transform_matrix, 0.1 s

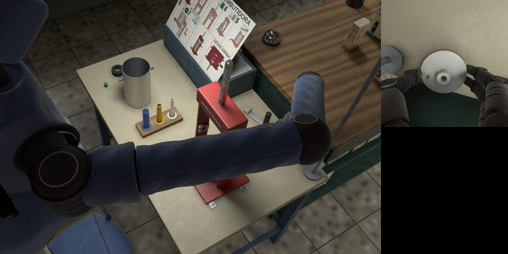R 918 -267 42, 0 1 -100, -18 98 1, 94, tips 0 -61 177, 15 56 178, -15 55 178. Base. Camera 18 -720 1387, 37 44 -81, 81 -58 5
matrix: -0.983 -0.185 -0.003 0.918 -0.185 0.983 0.012 -0.267 0.001 0.013 -1.000 0.042; gripper: 0.094; thumb: 0.000 -0.061 0.177; index: 0.015 0.056 0.178; middle: -0.015 0.055 0.178
base: 0.000 0.000 0.000

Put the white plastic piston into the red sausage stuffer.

matrix: -0.983 -0.184 -0.004 0.918 -0.184 0.983 0.013 -0.267 0.001 0.014 -1.000 0.058; gripper: 0.080; thumb: 0.000 -0.027 0.173; index: 0.015 0.027 0.174; middle: -0.015 0.026 0.174
